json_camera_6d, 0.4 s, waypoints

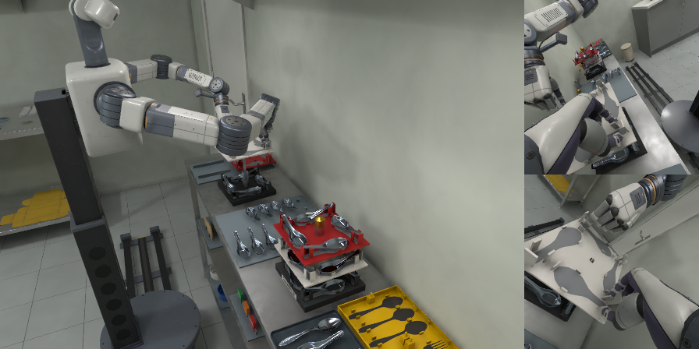R 13 -132 1558, 24 81 53, -41 -41 81, 10, tips 15 29 124, 15 64 124, 7 45 63, -10 43 55, -22 42 50. L -180 -158 1625, -13 92 38, -42 -40 81, 11, tips 15 -27 124, 15 -62 125, 7 -45 63, -10 -43 56, -22 -42 51. Base. Camera 847, -5 -89 -46
{"right": {"position": [0.013, -0.132, 1.558], "rotation": [-0.878, 0.415, -0.236, -0.413, -0.412, 0.812], "gripper": 0.010, "thumb": [0.015, 0.029, 0.124], "index": [0.015, 0.064, 0.124], "middle": [0.007, 0.045, 0.063], "ring": [-0.010, 0.043, 0.055], "little": [-0.022, 0.042, 0.050]}, "left": {"position": [-0.180, -0.158, 1.625], "rotation": [-0.897, 0.053, -0.440, -0.423, -0.398, 0.814], "gripper": 0.011, "thumb": [0.015, -0.027, 0.124], "index": [0.015, -0.062, 0.125], "middle": [0.007, -0.045, 0.063], "ring": [-0.010, -0.043, 0.056], "little": [-0.022, -0.042, 0.051]}, "base": [0.000, 0.000, 0.000]}

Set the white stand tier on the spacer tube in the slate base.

{"right": {"position": [0.013, -0.123, 1.563], "rotation": [-0.878, 0.416, -0.235, -0.413, -0.413, 0.812], "gripper": 0.000, "thumb": [0.017, 0.046, 0.119], "index": [0.017, 0.050, 0.120], "middle": [0.007, 0.044, 0.064], "ring": [-0.011, 0.042, 0.056], "little": [-0.022, 0.042, 0.050]}, "left": {"position": [-0.180, -0.148, 1.630], "rotation": [-0.896, 0.053, -0.440, -0.423, -0.398, 0.814], "gripper": 0.000, "thumb": [0.017, -0.045, 0.119], "index": [0.018, -0.047, 0.120], "middle": [0.007, -0.045, 0.062], "ring": [-0.010, -0.043, 0.056], "little": [-0.021, -0.041, 0.051]}, "base": [0.000, 0.000, 0.000]}
